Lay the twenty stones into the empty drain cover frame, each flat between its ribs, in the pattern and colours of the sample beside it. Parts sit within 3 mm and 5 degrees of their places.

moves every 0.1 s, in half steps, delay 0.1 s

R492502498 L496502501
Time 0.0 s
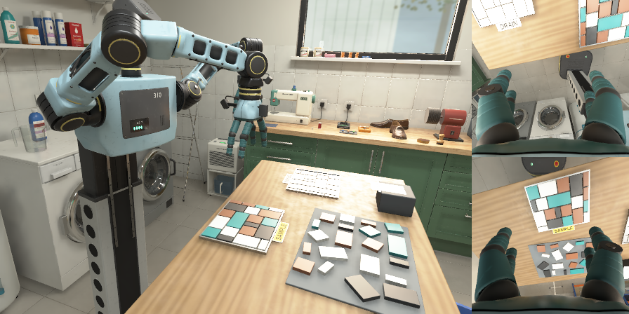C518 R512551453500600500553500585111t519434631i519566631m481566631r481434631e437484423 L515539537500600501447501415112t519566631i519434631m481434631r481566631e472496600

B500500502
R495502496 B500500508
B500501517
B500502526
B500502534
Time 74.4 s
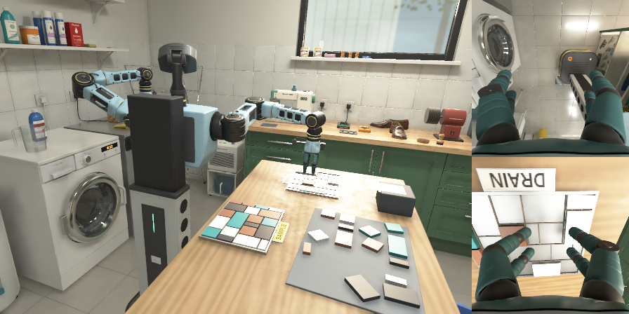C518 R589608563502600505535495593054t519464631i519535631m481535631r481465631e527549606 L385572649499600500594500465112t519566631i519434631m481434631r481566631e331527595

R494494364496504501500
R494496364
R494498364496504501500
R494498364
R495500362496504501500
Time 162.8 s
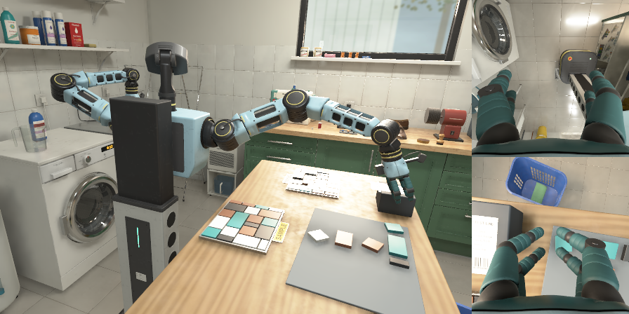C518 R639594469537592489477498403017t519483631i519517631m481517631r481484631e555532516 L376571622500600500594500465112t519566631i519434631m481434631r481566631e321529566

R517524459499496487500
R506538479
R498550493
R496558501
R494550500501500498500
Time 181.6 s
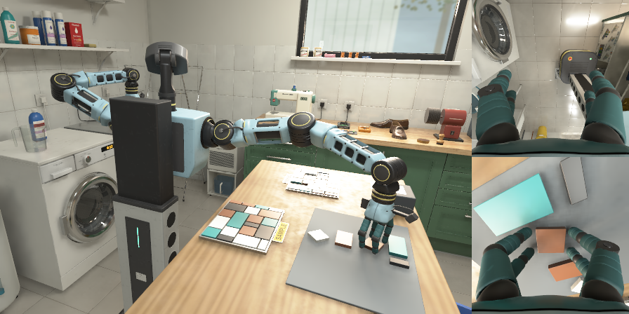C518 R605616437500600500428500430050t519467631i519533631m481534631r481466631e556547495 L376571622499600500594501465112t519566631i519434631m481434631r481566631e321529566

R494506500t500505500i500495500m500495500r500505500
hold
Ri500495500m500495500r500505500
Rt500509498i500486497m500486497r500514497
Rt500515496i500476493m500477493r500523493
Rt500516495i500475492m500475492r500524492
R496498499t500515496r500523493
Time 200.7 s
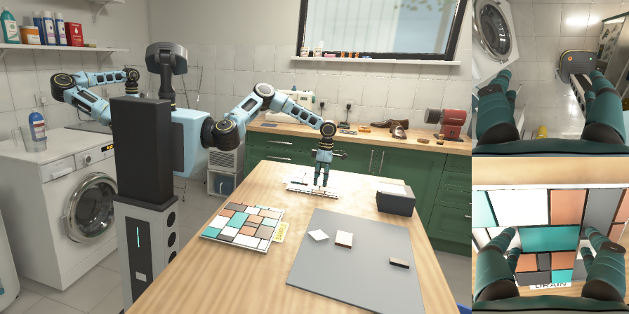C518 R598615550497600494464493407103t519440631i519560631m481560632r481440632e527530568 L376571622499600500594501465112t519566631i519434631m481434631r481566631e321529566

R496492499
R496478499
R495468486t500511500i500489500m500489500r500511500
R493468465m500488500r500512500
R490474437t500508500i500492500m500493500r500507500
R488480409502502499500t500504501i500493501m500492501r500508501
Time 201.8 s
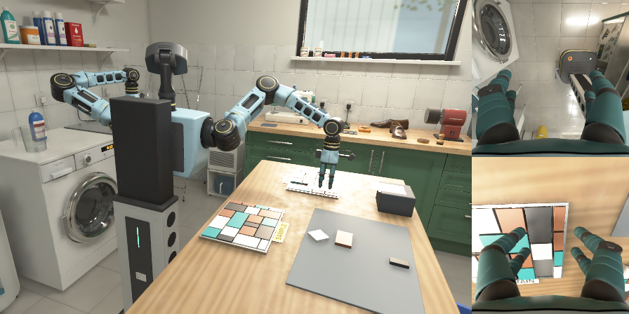C518 R595607523498600496464495407066t519458632i519540632m481539632r481461632e530522559 L376571622499600500594500465112t519566631i519434631m481434631r481566631e321529566

R480496368501502498500
R480498368501502498500
R480500368m500503500r500497500
R482500369500502500500
R483502367500502500500
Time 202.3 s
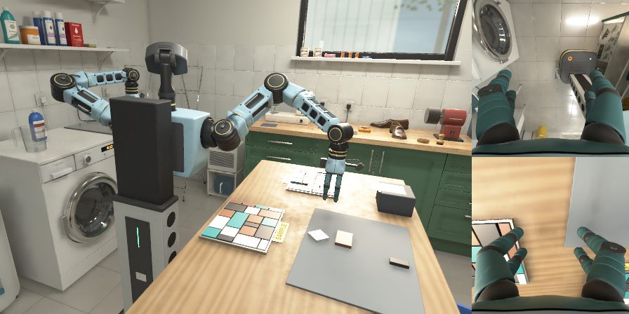C518 R592606496499600497462497407079t519452631i519548631m481548631r481452631e539519546 L376571622499600500594500465112t519566631i519434631m481434631r481566631e321529566

R482502369501502498500
R482506369501502498500
R482506369501502498500
R482508369e542540414
R483510373501502498500e538546415
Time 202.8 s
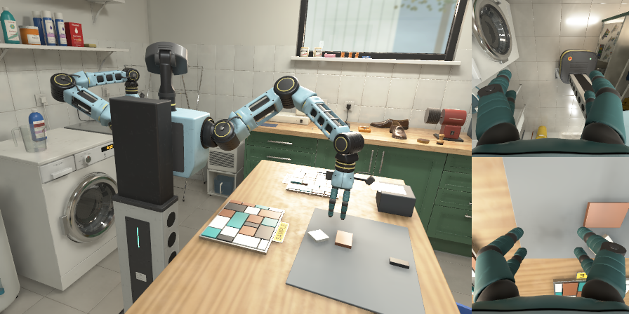C518 R589607468499600499461499408079t519452631i519548631m481548631r481452631e547520528 L376571622499600500594500465112t519566631i519434631m481434631r481566631e321529566

R485512382
R486514399501502498500
R488516422
R492514448
R495510474
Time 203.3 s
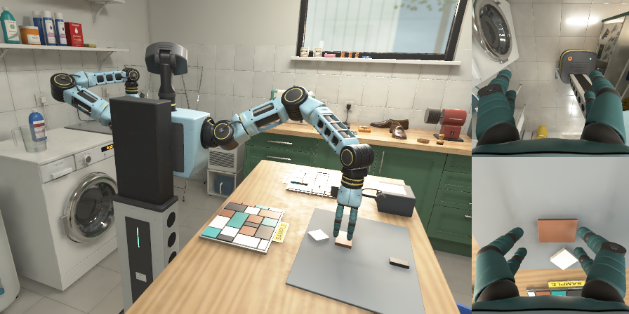C518 R586610446499600500460500408079t519452631i519548631m481548631r481452631e552528510 L376571622499600500594500465112t519566631i519434631m481434631r481566631e321529566

R499506489
R497504497
hold
hold
hold
R499514498
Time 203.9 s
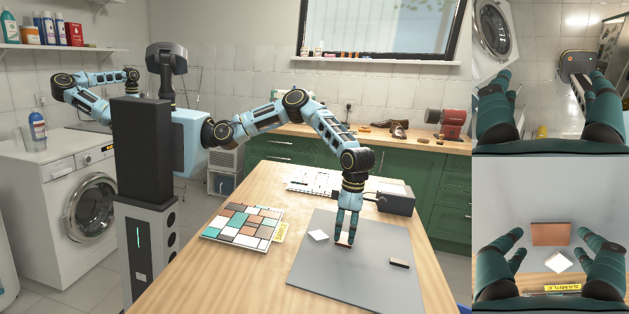C518 R586611444500600500460500409079t519452631i519548631m481548631r481452631e553529508 L376571622499600500594501465112t519566631i519434631m481434631r481566631e321529566

R499528498
R499536498
R496532499t500506500i500494500m500495500r500505500
R496522499
Rt500506500m500495500r500505500
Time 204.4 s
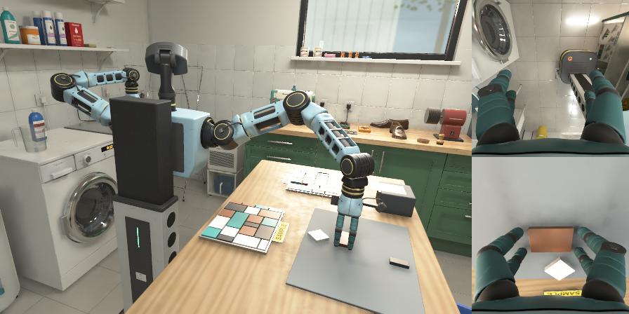C518 R587616444500600500459500409078t519453631i519547631m481547631r481453631e554531507 L376571622499600500594501465112t519566631i519434631m481434631r481566631e321529566

R496506499t500505500i500494500m500495500r500505500
Ri500499500m500495500r500505500
Rt500501500m500495500r500505500
Rm500499500r500506500
Rt500505500i500493500m500494500
Rt500512499i500483499m500484499r500515499
R496496499t500518498i500473496m500474496r500525497
R496480499t500519498i500472496m500473496r500526497
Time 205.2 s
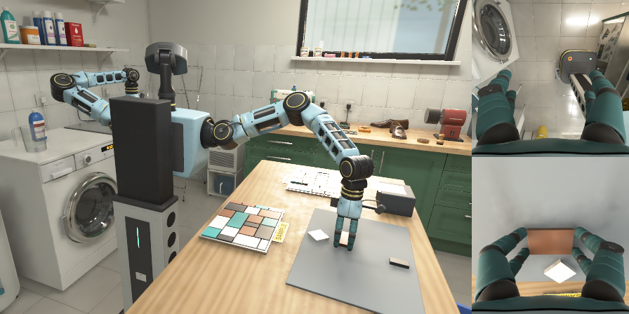C518 R587617444500600500459500409068t519459631i519543631m481543631r481458631e554532506 L376572623499600500594500465112t519566631i519434631m481434631r481566631e321529566

R495466509500508500500m500473496
R490460528501524498500
R485464554501538498500t500517498i500474496m500474496r500523497
R482470580501546498500m500475496
R481478599500546500500
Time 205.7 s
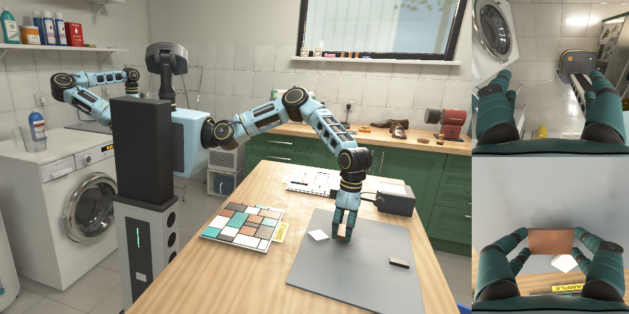C518 R586612447501600500453500412065t519460630i519541631m481541631r481460631e552528512 L376571622499600500594501465112t519566631i519434631m481434631r481566631e321529566

R478482610500548500500
R476486616502548501500
R476488616502548499500
R478492618502548499500t500516498i500475496m500476497r500522497
R478494618502548499500
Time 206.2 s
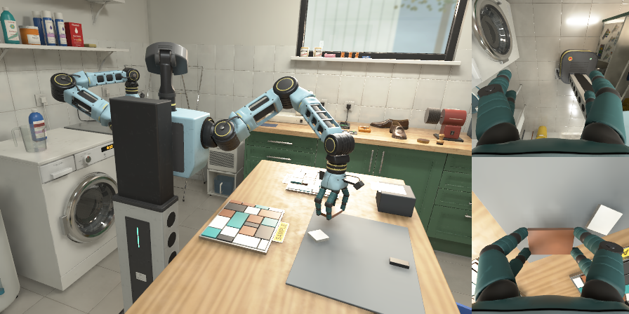C518 R582607471502600499423501436065t519460630i519541631m481541631r481460631e546520532 L376571622499600500594501465112t519566631i519434631m481434631r481566631e321529566

R478498618502548501500
R476500618502548501500
R476502616502548501500
R476502616502548499500
R476504618502548499500
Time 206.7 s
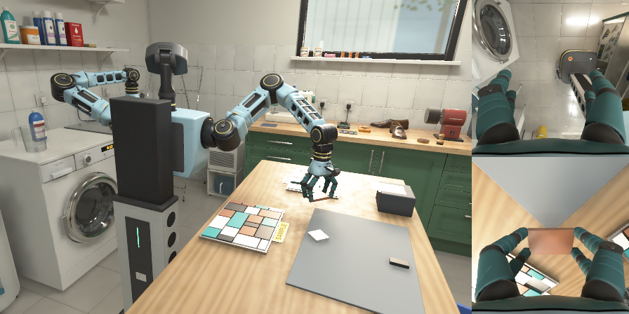C518 R578606496503600498406502466065t519460630i519541631m481541631r481460631e534520553 L376571622499600500594501465112t519566631i519434631m481434631r481566631e321529566

R476506618504548499500
R476508618504548499500
R478512618504548499500
R479514614502548499500
R479516606502548499500
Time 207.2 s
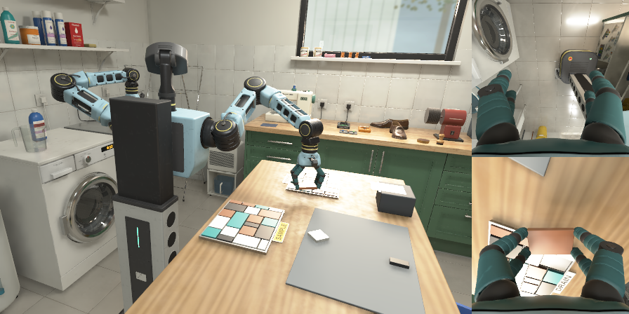C518 R574607518504600498400503498065t519460630i519541631m481541631r481460631e518525570 L376571623499600500594501465112t519566631i519434631m481434631r481566631e321529566

R481518590502544499500
R485522570504540499500
R489520547504530499500
R494514523502518499500
R495508509
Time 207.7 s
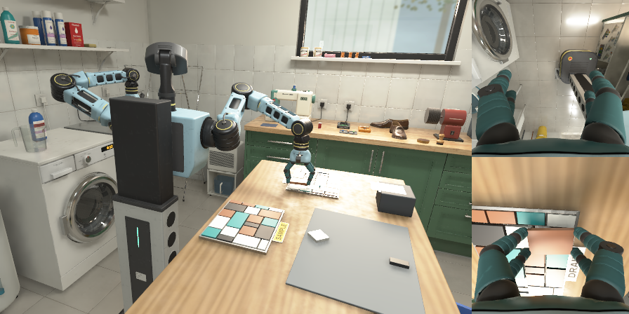C518 R571611538504600498405504530065t519460630i519541631m481541631r481460631e505532578 L376571623499600500594501465112t519566631i519434631m481434631r481566631e321529566

hold
hold
hold
R497500497
R497504497
R497506497
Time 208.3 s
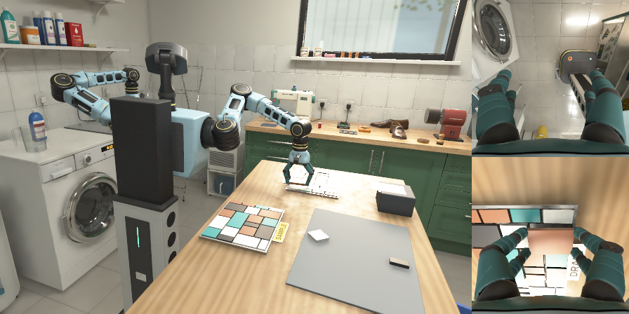C518 R571613540504600498406505535065t519460630i519541631m481541631r481460631e504532578 L376571622499600500594501465112t519566631i519434631m481434631r481566631e321529566

R497510497t500512499i500481498m500482498r500517498
R497508497t500504500i500493500m500494500r500506500
R497506497t500499500i500501500m500501500r500499500
Rt500497500i500503500m500503500r500497500
Rt500495500i500505500m500505500r500495500
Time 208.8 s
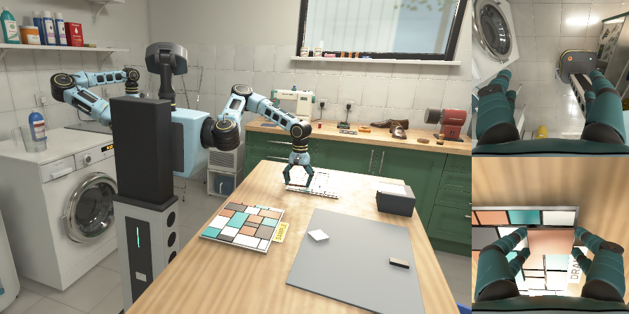C518 R571614540504600498406505535068t519459631i519543631m481543631r481458631e505533578 L376571622499600500594501465112t519566631i519434631m481434631r481566631e321529566

R496498499t500493500i500506500m500506500r500493500
Ri500504500m500504500r500495500
Rt500497500i500502500m500502500
hold
Rt500501500
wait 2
R497484497
R497472495t500507500i500494500m500494500r500506500
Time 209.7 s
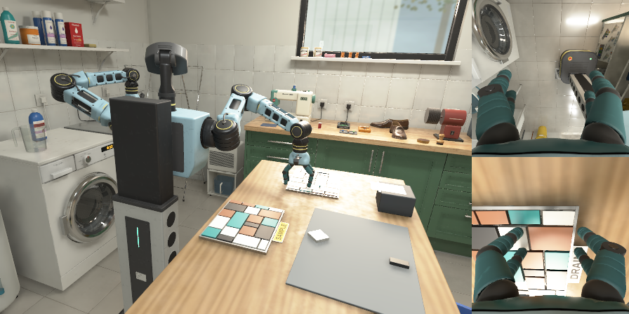C518 R571614540504600498406505535079t519452631i519548631m481548631r481452631e505533578 L376571622499600500594501465112t519566631i519434631m481434631r481566631e321529566

R496466478500492500500t500503500i500497500m500497500r500503500
R496472455499484502500t500508500i500488500m500488500r500512500
R496478424499478502500t500506500i500495500m500495500r500505500
R495484399499474502500i500495500m500495500r500505500
R495488382499474502500t500502500i500498500m500498500r500502500
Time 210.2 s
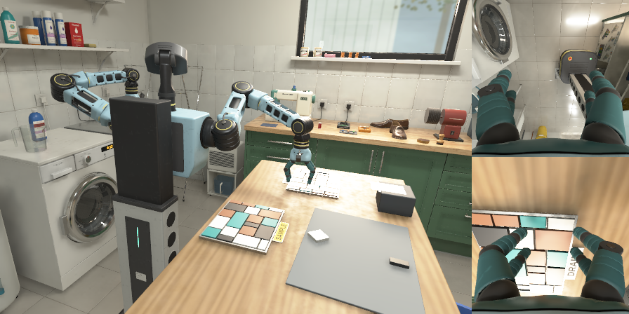C518 R571609534504600499404504528064t519460631i519540631m481540631r481460631e507529576 L376572623499600500594500465112t519566631i519434631m481434631r481566631e321529566

R493490374499474502500t500508500i500487499m500487499r500513499
R492492371498476501500t500502500i500496500m500496500r500504500
R492494369498474501500t500507500i500491499m500491499r500509499
R492496369498474501500t500498500i500503500m500503500r500497500
R492498369498474501500
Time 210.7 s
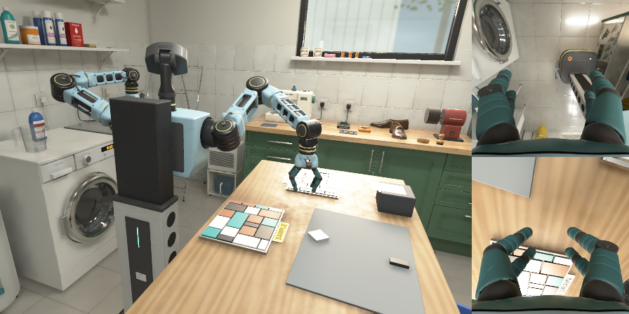C518 R570606509502600500400503510050t519466631i519533631m481533631r481468631e524523565 L376571622499600500594500465112t519566631i519434631m481434631r481566631e321529566

R494500370498476499500
R494502370498476499500
R492504369498474499500
R492506369498474501500
R492508369498474501500
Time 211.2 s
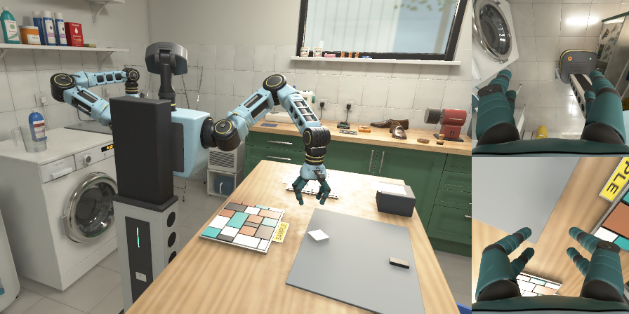C518 R569606482502600500400502491054t519464631i519535631m481535631r481465631e540520545 L376571622499600500594500465112t519566631i519434631m481434631r481566631e321529566

R494510372498474501500
R494512378498474499500
R495514389498474499500
R496516410498478499500
R495516434498480499500
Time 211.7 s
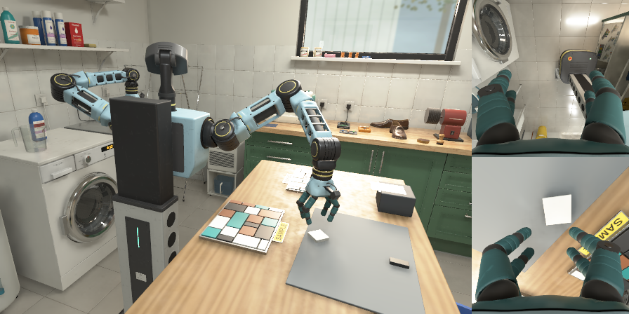C518 R568608456500600501404500472055t519464631i519535631m481535631r481465631e550524523 L376571622499600500594500465112t519566631i519434631m481434631r481566631e321529566

R496514462
R497510481
R498504493498498499500
hold
hold
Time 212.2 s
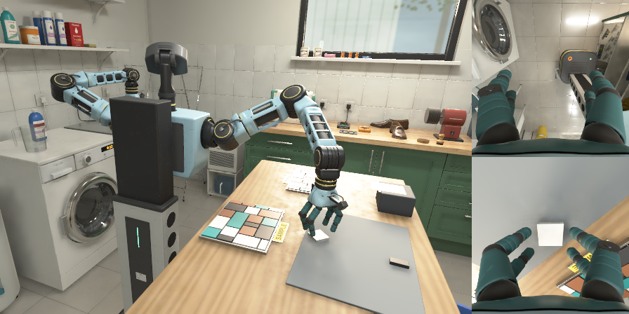C518 R568611447500600500407500464055t519464631i519535631m481535631r481465631e552527515 L376571622499600500594500465112t519566631i519434631m481434631r481566631e321529566

R497502497
hold
hold
hold
R497514497
R497528495
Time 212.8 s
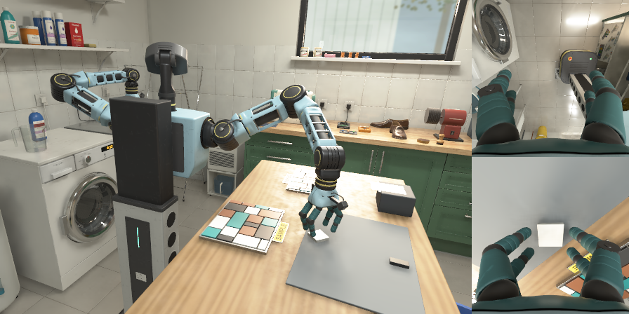C518 R568611447500600500407500463055t519464631i519535631m481535631r481465631e552527515 L376571622499600500594501465112t519566631i519434631m481434631r481566631e321529566

R497534495
R499530498t500505500i500495500m500495500r500505500
R496522499
R496512499
R496506499t500505500i500495500m500495500r500505500
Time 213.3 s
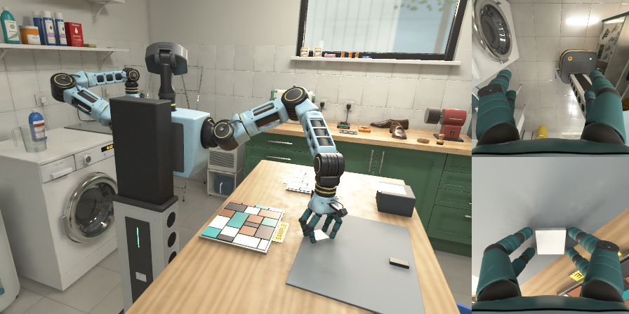C518 R568616447500600500407500463049t519468631i519533631m481533631r481467631e553528514 L376571622499600500594501465112t519566631i519434631m481434631r481566631e321529566

Ri500495500
Rm500496500
Rt500505499i500492499m500492499r500508499
Rt500511498i500482496m500483496r500517496
Rt500516495i500474492m500475492r500525492
R496498499r500523493
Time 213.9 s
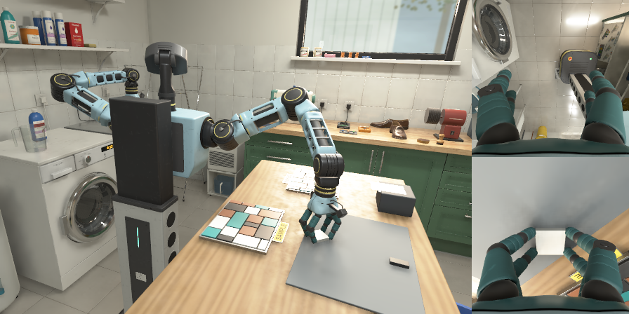C518 R568616447500600500407500463041t519472631i519529631m481529631r481471631e553529513 L376572622499600500594501465112t519566631i519434631m481434631r481566631e321529566

R496482499t500515496
R501468511500496500500
R506460531498488499500
R514464562498482501500
R523472591498478501500
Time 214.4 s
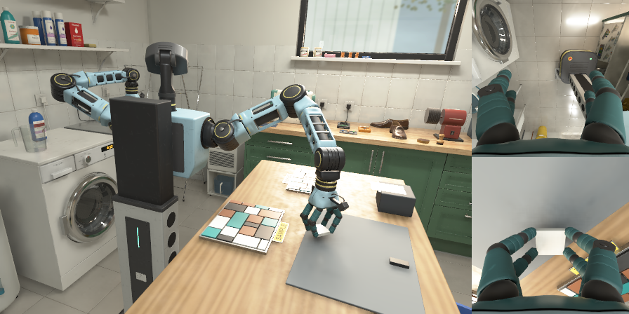C518 R569612450500600499408500460040t519472630i519529631m481528630r481472630e552526516 L376571622499600500594501465112t519566631i519434631m481434631r481566631e321529566

R531480614498476501500
R536484626499474502500
R537486630499474504500
R536488632499476504500
R536492634499476504500
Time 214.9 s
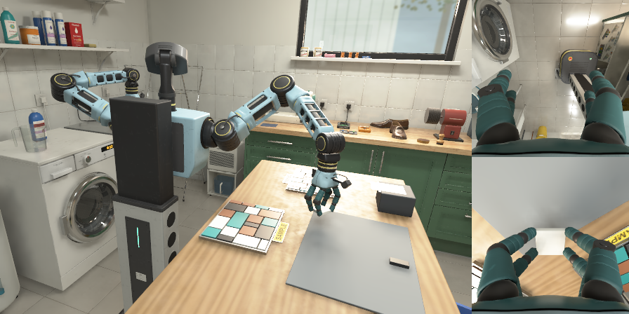C518 R577607474499600496417497445040t519472630i519529631m481528630r481472630e544520535 L376571622499600500594501465112t519566631i519434631m481434631r481566631e321529566

R537494637499476502500
R537496637499476502500
R537498637499476502500
R537500635499476502500
R537500635499474502500
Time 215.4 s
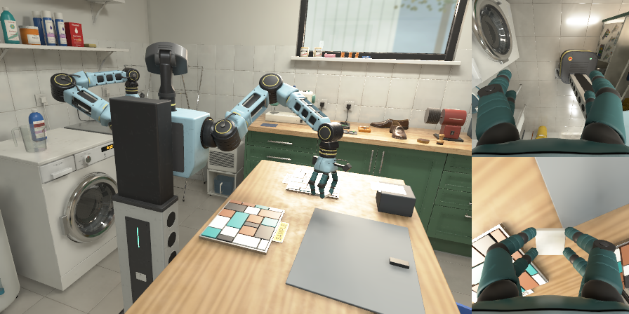C518 R585606503498600494428494431040t519472630i519529631m481528630r481472630e534520553 L376571622499600500594501465112t519566631i519434631m481434631r481566631e321529566

R537502635499474502500
R537502637499476504500
R537506637499476504500
R537508637499476504500
R535510636499476502500
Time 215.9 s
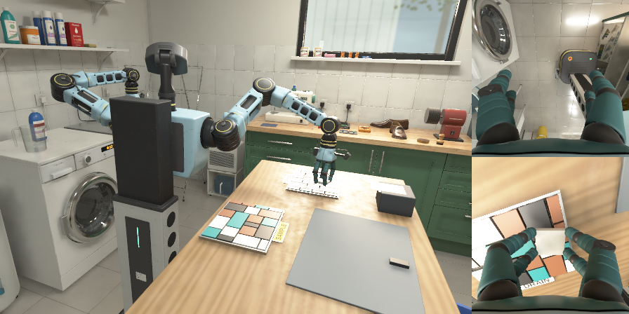C518 R594607531496600491442490419040t519472630i519529631m481528630r481472630e527524564 L376571622499600500594501465112t519566631i519434631m481434631r481566631e321529566

R535510636499476502500
R535512630501476502500
R533514621501476502500
R528516603501476502500
R519518580499480502500
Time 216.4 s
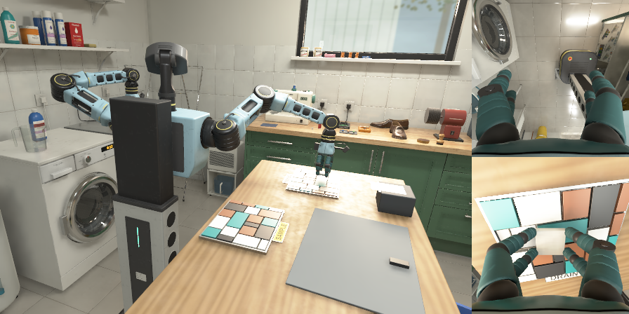C518 R602609559496599488457488411040t519472630i519529631m481528630r481472630e527532569 L376571623499600500594500465112t519566631i519434631m481434631r481566631e321529566

R510518553499484502500
R503514526
hold
hold
R494500498502500499500
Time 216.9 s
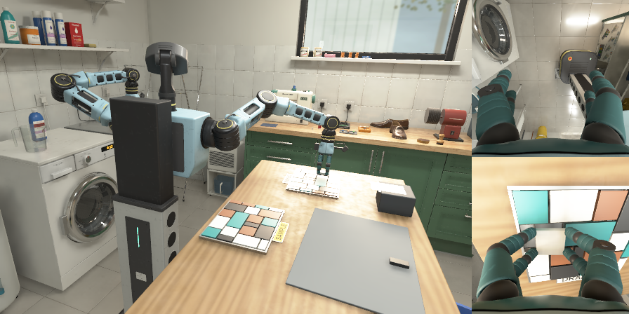C518 R605612568495599487465486407040t519472630i519529631m481528630r481472630e530538569 L376571622499600500594501465112t519566631i519434631m481434631r481566631e321529566

hold
hold
hold
R496504499
R496510499
R497514497
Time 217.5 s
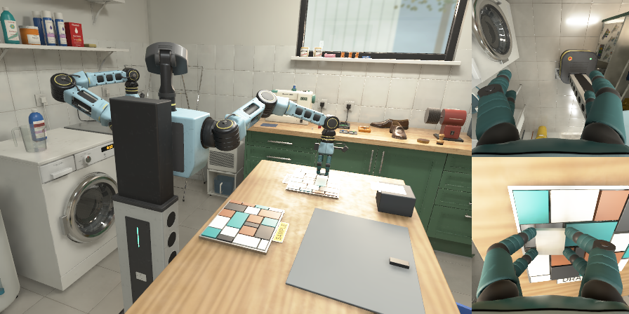C518 R605613568495599488465487407040t519472630i519529631m481528630r481472630e530538569 L376571622499600500594501465112t519566631i519434631m481434631r481566631e321529566

R497514497t500511498i500481495m500482495r500517496
R494510498t500504499i500493499m500494499r500506499
R494506498t500499500i500501500m500501500r500499500
Rt500497500i500503500m500503500r500497500
Rt500495500i500505500m500505500r500495500
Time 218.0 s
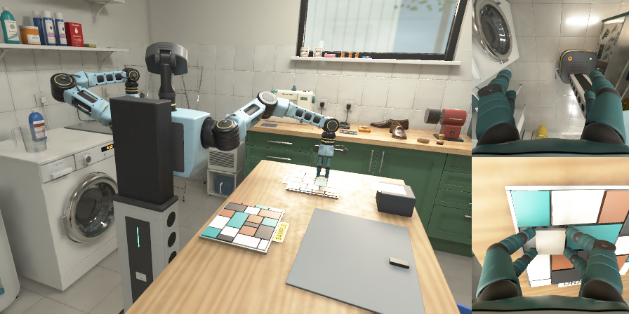C518 R605615568495599488465487407043t519471630i519530631m481530631r481470631e531539569 L376571622499600500594501465112t519566631i519434631m481434631r481566631e321529566

hold
R494498498
hold
Rt500499500i500501500m500501500
Rr500499500
Rt500499500m500501500
Rt500499500
Rt500499501r500499501
R495492496
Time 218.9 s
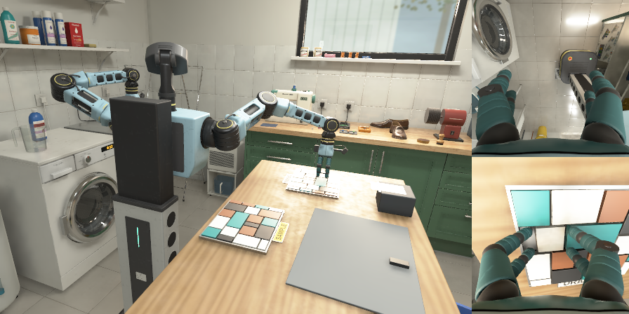C518 R605615568495599488465487407052t519466630i519534631m481534631r481466630e530539569 L376571622499600500594501465112t519566631i519434631m481434631r481566631e321529566

R495478496
R497466487499498498500t500505500i500495500m500495500r500505500
R499464466498500493500
R503468437499500489500t500505500i500495500r500505500
R507474407497500487500t500505500i500495500m500495500r500505500
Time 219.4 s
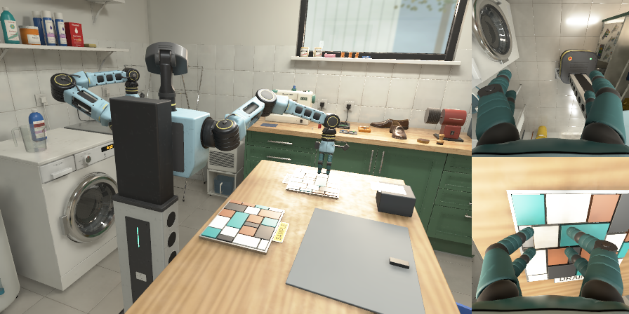C518 R605610565498599487465487407046t519469631i519531631m481531631r481468631e529536569 L376571623499600500594501465112t519566631i519434631m481434631r481566631e321529566

R511480385497500487500t500505500i500495500m500496500r500505500
R513484371495500486500t500505500i500495500m500496500r500505500
R513486364495502486500t500505500i500495500m500496500r500505500
R513488364495502486500t500505500i500495500m500496500r500505500
R513490364495500486500t500505500i500495500m500496500r500505500
